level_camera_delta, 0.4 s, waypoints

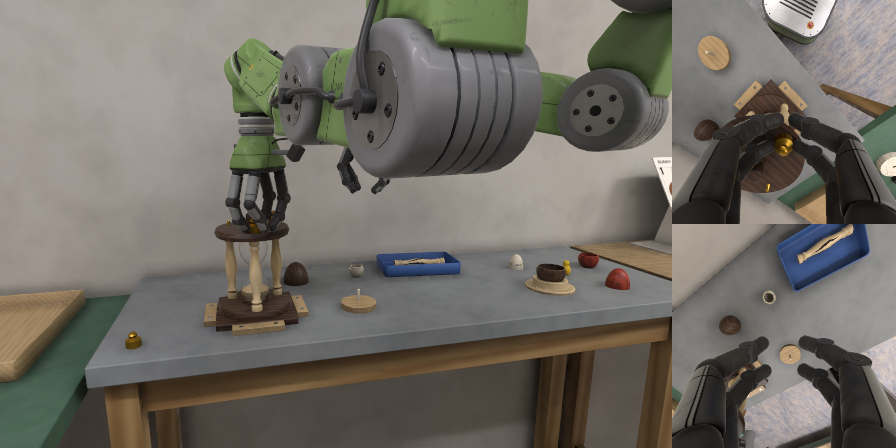R 64 107 947, -1 100 0, 95 0 -31, 32, tips 19 -24 146, 18 24 146, -18 24 146, -18 -23 146. L -130 147 743, 0 100 1, -53 1 -85, 4, tips 18 12 145, 18 -8 144, -18 -18 147, -18 18 147. Base. Camera 334, 0 20 98, 100 1 0

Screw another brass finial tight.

R500500500500500500501t500499500i500500500m500499500r500500500 L488501492500591500496t500496498i500506498m500515494r500485494 B500500500
